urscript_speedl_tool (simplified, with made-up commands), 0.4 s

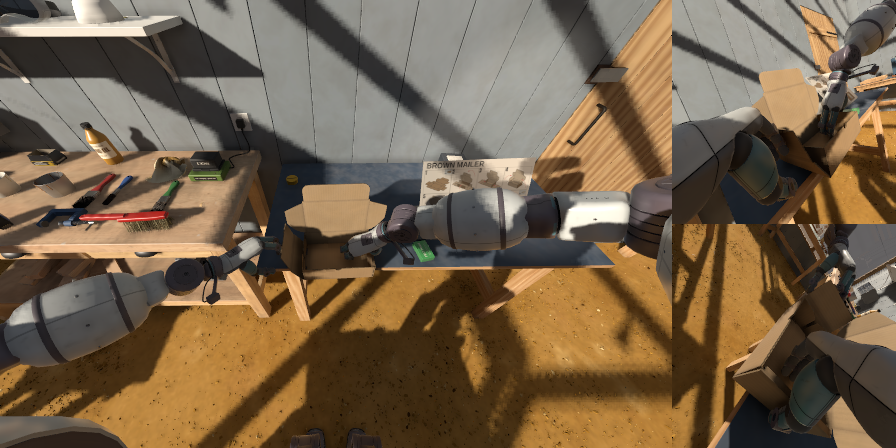R 95 688 461, 8 93 35, -99 11 -5, 59, tips 21 17 153, 28 97 154, 6 96 155. L -199 633 394, 52 83 22, -46 49 -74, 40, tips 21 -28 153, 30 -88 154, 6 -88 154. Base. Head 0 49. Camera 1517, 0 75 66, 100 0 0

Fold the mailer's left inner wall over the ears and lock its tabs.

right: speedl(in_tool([0.000, 0.000, 0.000, 0.00, 0.00, 0.00]), a=5)
right: rq_move(130)
right: set_thumb([0.000, 0.000, 0.000])
right: set_index([0.000, 0.000, 0.000])
right: set_middle([0.000, 0.000, 0.000])
left: speedl(in_tool([0.017, -0.063, 0.008, 0.02, -0.48, 0.96]), a=5)
left: rq_move(167)
left: set_thumb([0.000, 0.000, 0.000])
left: set_index([0.000, -0.003, 0.001])
left: set_middle([0.000, 0.000, 0.000])
set_base([0.000, 0.000, 0.002])
set_head([0.00, 0.00])
